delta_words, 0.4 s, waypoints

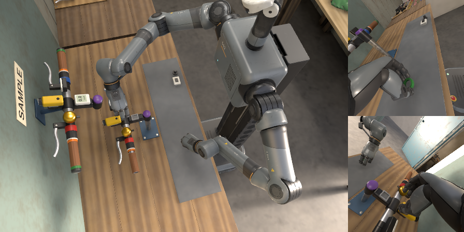R -193 1087 510, -3 100 -2, 33 -1 -95, 33, tips 17 22 124, 26 72 124, 6 72 125, -13 40 67. L 131 1310 425, 8 100 2, 75 -5 -66, 27, tips 17 -22 124, 25 -66 125, 6 -66 125, -13 -41 59. Base. Camera 2210, 3 91 41, 100 -3 0

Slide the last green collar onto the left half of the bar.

R right 49 down 35 away 65 tipnear 3 ccw 12 tipleft 7 close 5t500503500i500499500m500497500r500500500 L left 42 up 26 near 74 tipaway 3 ccw 20 tipright 9 close 14t501489498i500506499m500505498r500497497 B500500500
